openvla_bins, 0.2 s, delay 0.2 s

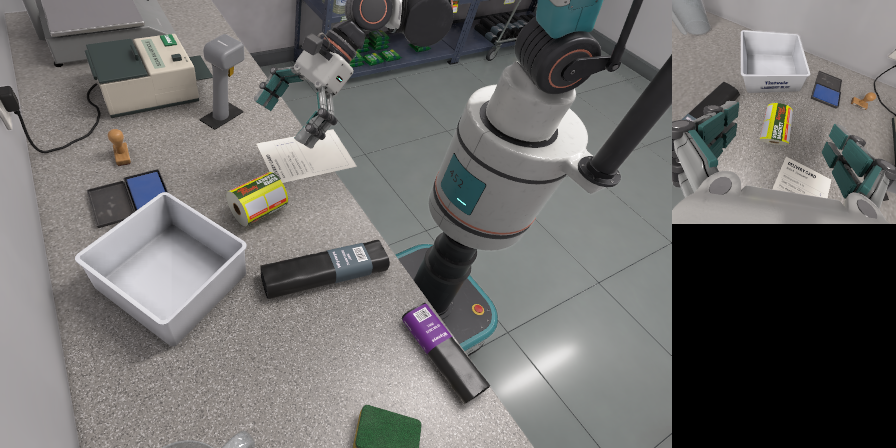R -102 -187 820, -63 75 21, -63 -64 44, 120. Camera 732, 12 -63 -77

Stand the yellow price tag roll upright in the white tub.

126 139 140 128 128 128 255
